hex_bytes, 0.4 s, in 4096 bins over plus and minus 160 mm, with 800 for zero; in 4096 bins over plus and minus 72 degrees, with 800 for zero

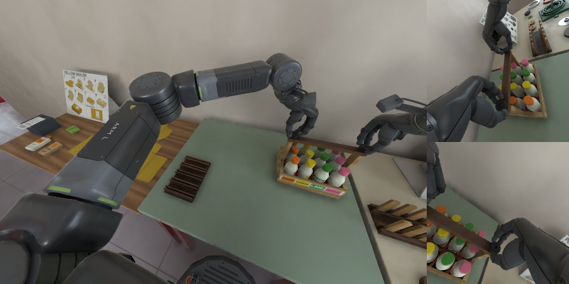R 453 314 300, 1 100 0, 39 -1 92, 21, tips 12 28 125, 25 63 125, 6 66 126, -10 43 56, -22 42 51. L 267 315 368, 0 100 0, -99 0 -16, 22, tips 19 -28 125, 24 -65 126, 5 -64 125, -10 -43 56, -22 -42 51. Base. Camera 511, -2 69 72, 100 2 0

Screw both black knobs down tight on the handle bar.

73F7D96067FE80378FA928087A68027F98618058018558038027F081B8008008007DA8BB5FA80080178EA827F685C8048067AF8037FE79F8068048058177FB80D80B800800800
